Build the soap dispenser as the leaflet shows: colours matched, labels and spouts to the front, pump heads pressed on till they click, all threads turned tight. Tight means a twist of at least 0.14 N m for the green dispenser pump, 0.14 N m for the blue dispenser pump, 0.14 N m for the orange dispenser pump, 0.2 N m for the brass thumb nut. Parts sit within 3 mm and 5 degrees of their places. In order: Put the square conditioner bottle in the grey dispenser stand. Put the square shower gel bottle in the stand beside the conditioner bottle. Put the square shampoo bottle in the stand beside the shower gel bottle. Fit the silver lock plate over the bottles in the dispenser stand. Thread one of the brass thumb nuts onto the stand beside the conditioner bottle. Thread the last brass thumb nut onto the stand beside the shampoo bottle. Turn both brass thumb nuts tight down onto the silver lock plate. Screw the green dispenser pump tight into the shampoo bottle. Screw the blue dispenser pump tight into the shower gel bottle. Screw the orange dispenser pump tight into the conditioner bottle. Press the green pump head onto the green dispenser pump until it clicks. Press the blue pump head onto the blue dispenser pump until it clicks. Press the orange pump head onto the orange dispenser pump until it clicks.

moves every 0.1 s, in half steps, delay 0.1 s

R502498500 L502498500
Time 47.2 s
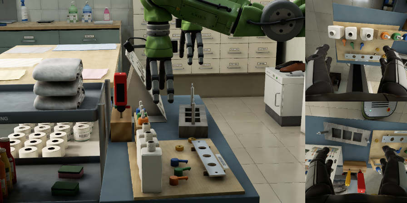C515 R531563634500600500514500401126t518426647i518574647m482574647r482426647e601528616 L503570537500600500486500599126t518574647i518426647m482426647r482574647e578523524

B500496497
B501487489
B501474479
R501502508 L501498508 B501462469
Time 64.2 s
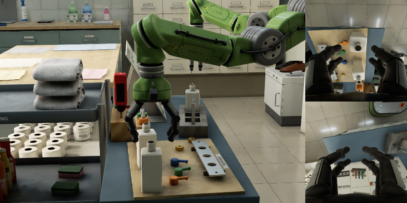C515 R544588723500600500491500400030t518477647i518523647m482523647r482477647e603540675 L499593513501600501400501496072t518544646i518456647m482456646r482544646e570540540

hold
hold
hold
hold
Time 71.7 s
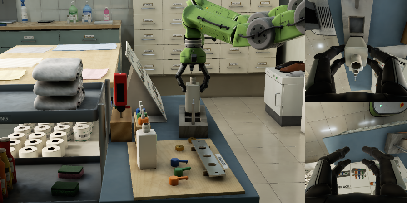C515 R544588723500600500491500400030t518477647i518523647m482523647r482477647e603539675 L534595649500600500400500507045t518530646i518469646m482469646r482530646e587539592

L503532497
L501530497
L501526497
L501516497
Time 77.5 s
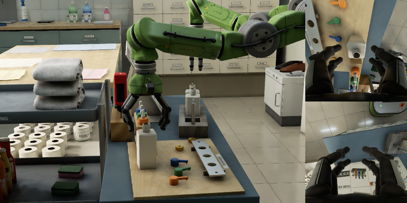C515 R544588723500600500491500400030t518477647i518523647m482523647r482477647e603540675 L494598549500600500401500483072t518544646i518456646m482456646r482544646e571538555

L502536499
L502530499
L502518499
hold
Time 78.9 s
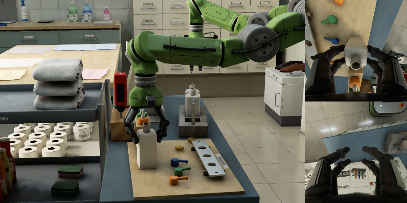C515 R544588723500600500491500400030t518477647i518523647m482523647r482477647e603540675 L494606549500600500401500483046t518531646i518468646m482469646r482531646e571541555

L502484499m500539484
L502456499i500539484
L502432499t500473490
L504418498
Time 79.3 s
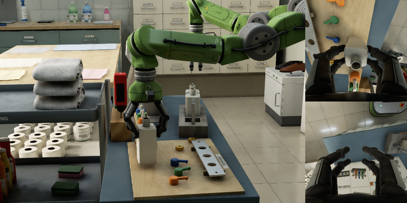C515 R544588723500600500491500400030t518477647i518523647m482523647r482477647e603540675 L494600549500600500401500483046t518530646i518469646m482469646r482531646e571540555

L505412502
L511412506
L526416519499502498500
L547422539499506498500
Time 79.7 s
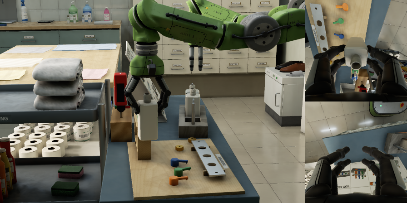C515 R544588723500600500491500400030t518477647i518523647m482523647r482477647e603540675 L495582550499600500401499483045t518530646i518469646m482469646r482531646e572534555

L566432557499506498500
L578442571501508497500
L580454586501508497500
L572466598501508497500
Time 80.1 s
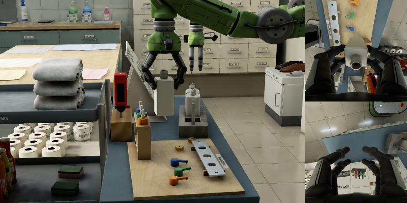C515 R544588723500600500491500400030t518477647i518523647m482523647r482477647e603539675 L509569563499600500401499488045t518530646i518469646m482469646r482531646e582529559

L559478608501508497500
L550486613501510497500
L543492616501510497500
L539496618501510497500
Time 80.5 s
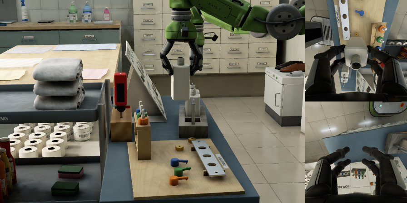C515 R544588723500600500491500400030t518477647i518523647m482523647r482477647e603539676 L521564586499600500400499494045t518530646i518469646m482469646r482531646e591528565

L538500619501510497500
L536500620502510499500
L534502620502508499500
L534504620502508499500e489494550
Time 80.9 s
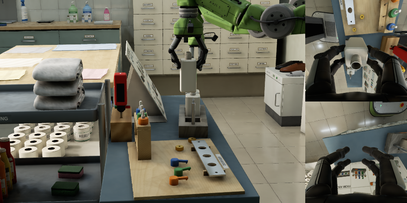C515 R544588723500600500491500400030t518477647i518523647m482523647r482477647e603540675 L528565611500600499400500501045t518530646i518469646m482469646r482531646e591528573

L529528605502508499500e496498543
L523564579503506501500
L515594546503504501500
L508608518
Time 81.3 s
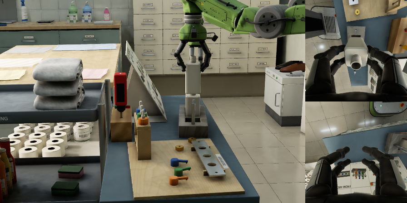C515 R544588724500600500491500400030t518477647i518523647m482523647r482477647e603539675 L533574631500600499400500506045t518530646i518469646m482469646r482531646e589529582

L503600503
L501574497
L503546497
hold
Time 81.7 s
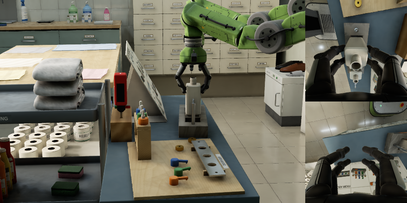C515 R544588723500600500491500400030t518477647i518523647m482523647r482477647e603539675 L533592632501600499400501507045t518530646i518469646m482469646r482531646e590540582

hold
L501498497
hold
hold
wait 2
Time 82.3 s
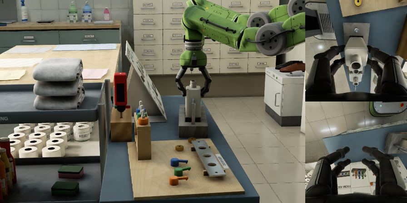C515 R544588723500600500491500400030t518477647i518523647m482523647r482477647e603539675 L534594632500600500400500507045t518530646i518469646m482469646r482531646e591542582

hold
L501514497
L500530496500498500500
L500536496e501508497
L501532497e501506497
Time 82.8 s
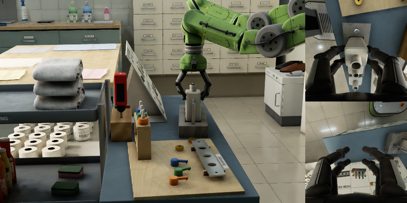C515 R544588723500600500491500400030t518477647i518523647m482523647r482477647e603539675 L533598632500600499400500506045t518530646i518469646m482469646r482531646e591543581

L501532497e501506497
L501528497e502508499
L501516497e502506499
hold
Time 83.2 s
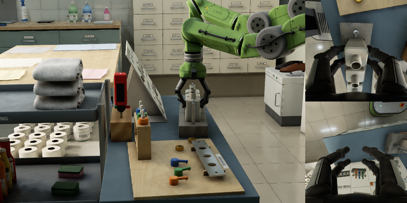C515 R544588723500600500491500400030t518477647i518523647m482523647r482477647e603539675 L533604632500600500400500506045t518530646i518469646m482469646r482531646e591544581

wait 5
L501500497
hold
hold
Lt500486496i500521494m500521494r500480494
Lt500499500i500501500m500501500r500499500
Lt500501500i500499500m500499500r500501500
Lt500501500i500499500m500499500r500501500
Lt500502500i500499500m500499500r500501500
Lt500502500i500498500m500498500r500502500
Lt500506500i500495500m500495500r500506500
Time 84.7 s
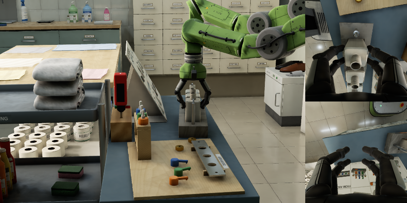C515 R544588723500600500491500400030t518477647i518523647m482523647r482477647e603539675 L533605632500600500400500506051t518533646i518466646m482466646r482533646e591545581

hold
L501498497
Lr500502501
L501482497t500501501
